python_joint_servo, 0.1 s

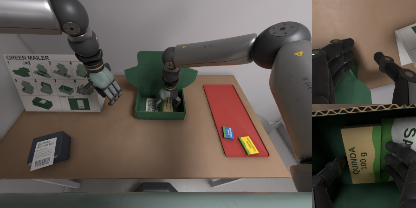R joints 101 12 -119 85 -64 13 74, 564 -64 829, 0 0 -100, 3 100 0, 69, tips 0 -43 145, 23 44 146, 0 44 146, -23 44 146. L joints 127 37 -120 114 -73 23 46, 489 200 995, 1 1 -100, 45 89 1, 34, tips 0 27 145, 23 -25 146, 0 -25 147, -23 -25 147. Torso joints 687. Base. Head 0 52. Camera 130 1 1407, 61 0 -79, 0 -100 0
right.servo_j([1.758, 0.215, -2.076, 1.476, -1.124, 0.220, 1.291])
right.gripper.move(0.069)
right.move_thumb(0.000, -0.043, 0.145)
right.move_index(0.023, 0.044, 0.146)
right.move_middle(0.000, 0.044, 0.146)
right.move_ring(-0.023, 0.044, 0.146)
left.servo_j([2.215, 0.654, -2.096, 1.992, -1.272, 0.399, 0.797])
left.gripper.move(0.034)
left.move_thumb(0.000, 0.027, 0.145)
left.move_index(0.023, -0.025, 0.146)
left.move_middle(0.000, -0.025, 0.147)
left.move_ring(-0.023, -0.025, 0.147)
torso.move(0.687)
base.move(0.000, 0.000, 0.000)
head.move(-0.003, 0.909)

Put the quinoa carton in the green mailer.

right.servo_j([1.788, 0.212, -2.083, 1.490, -1.124, 0.243, 1.303])
right.gripper.move(0.071)
right.move_index(0.023, 0.045, 0.147)
right.move_middle(0.000, 0.046, 0.146)
right.move_ring(-0.023, 0.045, 0.147)
left.servo_j([2.217, 0.654, -2.095, 1.993, -1.273, 0.401, 0.797])
left.move_ring(-0.023, -0.024, 0.146)
torso.move(0.686)
